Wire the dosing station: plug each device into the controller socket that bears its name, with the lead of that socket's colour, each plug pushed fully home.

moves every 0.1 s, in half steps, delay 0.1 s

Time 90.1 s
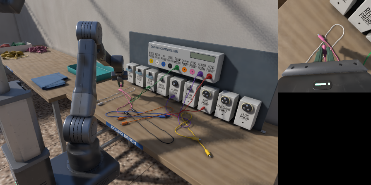C525 R468634565505591541600493503013e442528469

R584422436503518503500
R588428435502518501500
R589434434502520501500
R591438430503522499500
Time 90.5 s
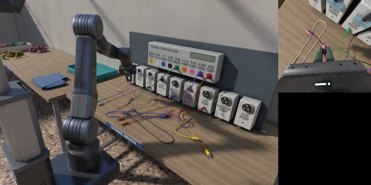C525 R488616549510590542599495487013e446519449

R592442426503524499500
R593446424503524499500
R595448425504524500500
R597450426505522498500
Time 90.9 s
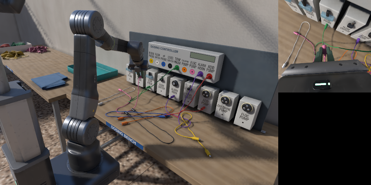C525 R505606535516590542596496472013e448517440

R597452426503522497500
R595452425503524497500
R596454428505524498500
R598454429505524498500
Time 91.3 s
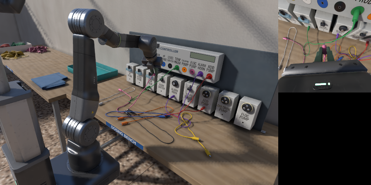C525 R529594517525588541588496454013e450515432

R601456430506524496500
R608468441506526496500
R612484456507526499500
R602506485506522501500
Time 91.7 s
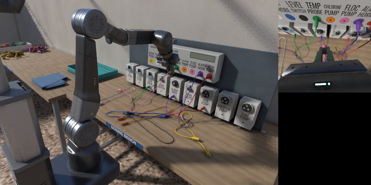C525 R552586503534585540578498438013e457516433

R586518508504516500500
R559518521503510499500
R535510519
R513502510
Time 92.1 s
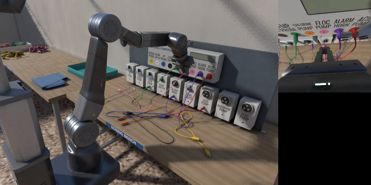C525 R569589505538584539571500430013e467520439

R501498503501500498500
hold
hold
hold
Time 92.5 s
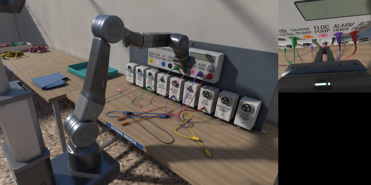C525 R570589506538584539571500430013e467520440

hold
R498498499
hold
R496498500
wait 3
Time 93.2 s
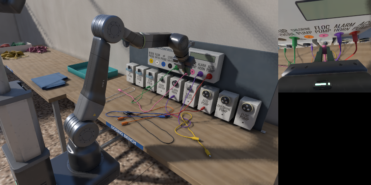C525 R569589506538584539571500430013e467520440

R507498505503500497500
R514496513504500495500
R517498516503500497500
R515498515503500497500
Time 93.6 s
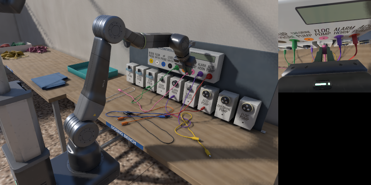C525 R572589508540582540571500430013e468521440

R512498514
R509498510
R511498511
R513498514
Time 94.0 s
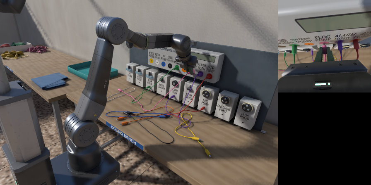C525 R575589511540582541571500430013e471522443

R514498517
R519498521
hold
R512498512
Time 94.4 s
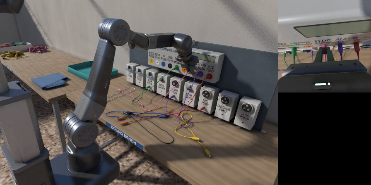C525 R576589512539583540571500430013e473524445

hold
hold
R505496504
R500496500503500497517
hold
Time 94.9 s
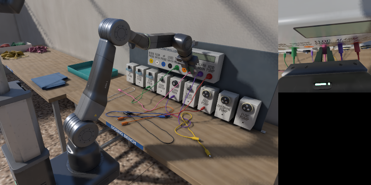C525 R576590512540582541571500430013e473524445

R500496500
hold
hold
R496498498
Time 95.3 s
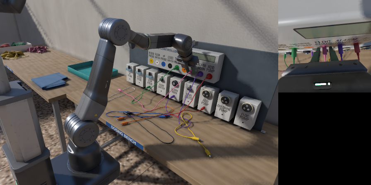C525 R576589513540582541571500430030e473524445

hold
hold
hold
R492486492
R482472486
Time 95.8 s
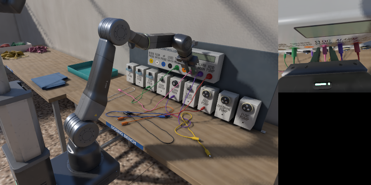C525 R576589513540582541571500430030e473523444

R461454485501494498500
R437444489502486496500
R406452501502474494500
R384472516504464495500
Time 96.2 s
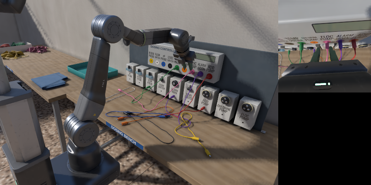C525 R568581510539581544575500433030e465519439

R375502527503460497500
R375530534500458500500
R379548540495458502500
R385556547492458503500
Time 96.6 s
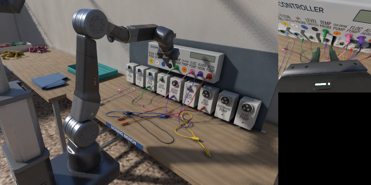C525 R543580515527579555590498457030e452515431

R388556554490458502500
R391556558491458501500
R392556559494458499500
R394556559494458499500
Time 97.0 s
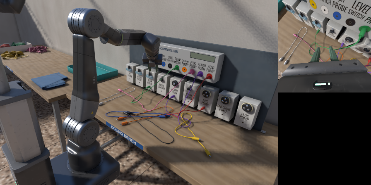C525 R518593527510583555599497487030e449515432

R396558560494460499500
R400560562494460499500
R404562563494458499500
R408566567496458500500
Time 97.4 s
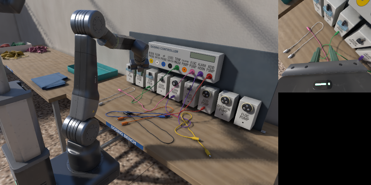C525 R496605540494586551598496518030e449517441

R412568569496460498500
R418568570495462496500
R428572572498462499500
R442576575502464505500
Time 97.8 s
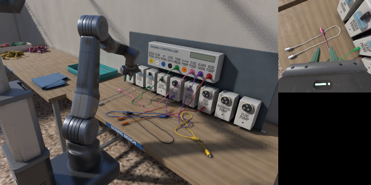C525 R476620556481588544588496547030e450523458

R468572571506468511500
R489562561510472517500
R499546543509482515500
R498530525508492508500
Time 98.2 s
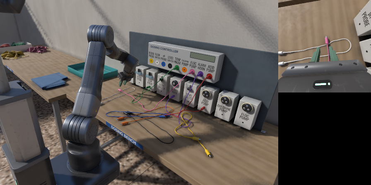C525 R468636571464585539574500567030e455535478

R499512508
hold
hold
hold
